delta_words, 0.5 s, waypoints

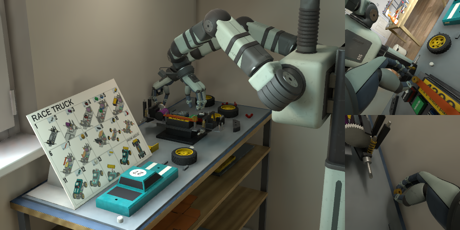R -59 700 2055, 0 100 0, -100 0 -3, 11, tips 13 26 104, 20 50 105, 5 50 106, -8 34 48. L 72 621 1777, 1 100 1, -73 -1 69, 24, tips 13 -21 104, 20 -57 106, 5 -57 106, -9 -34 55. Base. Camera 772, 0 35 94, 100 1 0

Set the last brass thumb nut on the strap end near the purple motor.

R right 20 up 48 near 11 close 11t501512496i499495499m500493497r500502498 L right 0 close 1t501500500i500499500m500500499r500500500 B500500500
